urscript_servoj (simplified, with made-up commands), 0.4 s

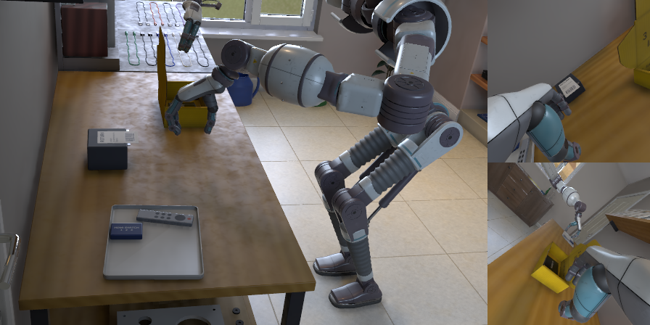R joints 118 77 -91 106 131 -46 -77, 692 -320 925, 31 22 -92, 12 95 27, 46, tips 21 25 153, 30 91 155, 6 91 155. L joints 109 65 -78 111 62 -63 42, 757 302 896, -1 -1 -100, -99 16 1, 64, tips 22 -16 153, 30 -100 155, 6 -101 155. Torso joints 354. Base. Camera 1028 1817 1633, -24 -85 -48, -97 22 9
right: servoj([2.0622, 1.3417, -1.5932, 1.8557, 2.2935, -0.7959, -1.3409])
right: rq_move(156)
right: set_thumb([0.021, 0.025, 0.153])
right: set_index([0.030, 0.091, 0.155])
right: set_middle([0.006, 0.091, 0.155])
left: servoj([1.8969, 1.1417, -1.3559, 1.9457, 1.0736, -1.0940, 0.7286])
left: rq_move(119)
left: set_thumb([0.022, -0.016, 0.153])
left: set_index([0.030, -0.100, 0.155])
left: set_middle([0.006, -0.101, 0.155])
set_torso([0.354])
set_base([0.000, 0.000, 0.0000])

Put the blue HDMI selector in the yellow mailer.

right: servoj([2.0640, 1.3418, -1.5922, 1.8559, 2.2934, -0.7972, -1.3393])
right: rq_move(155)
right: set_middle([0.006, 0.092, 0.155])
left: servoj([1.9080, 1.1205, -1.3652, 1.8447, 0.9624, -1.1918, 0.9641])
left: rq_move(118)
set_torso([0.353])
